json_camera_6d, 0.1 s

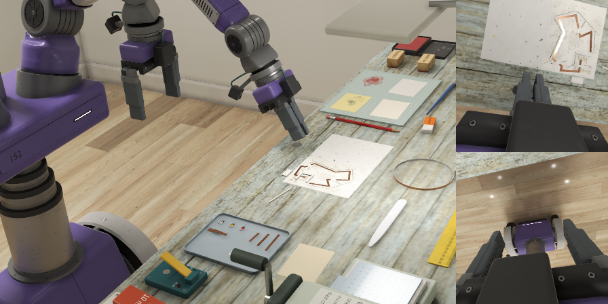R -132 -93 1307, 9 87 48, -54 45 -71, 94. L 147 -41 1479, 49 86 17, -54 45 -71, 8. Camera 731, -9 -87 -48
{"right": {"position": [-0.132, -0.093, 1.307], "rotation": [0.837, 0.192, -0.512, -0.539, 0.446, -0.714], "gripper": 0.094}, "left": {"position": [0.147, -0.041, 1.479], "rotation": [0.687, -0.254, -0.681, -0.541, 0.447, -0.712], "gripper": 0.008}}

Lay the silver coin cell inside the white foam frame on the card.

{"right": {"position": [-0.131, -0.093, 1.307], "rotation": [0.837, 0.192, -0.512, -0.539, 0.446, -0.714], "gripper": 0.094}, "left": {"position": [0.147, -0.045, 1.490], "rotation": [0.751, -0.124, -0.649, -0.541, 0.448, -0.712], "gripper": 0.043}}
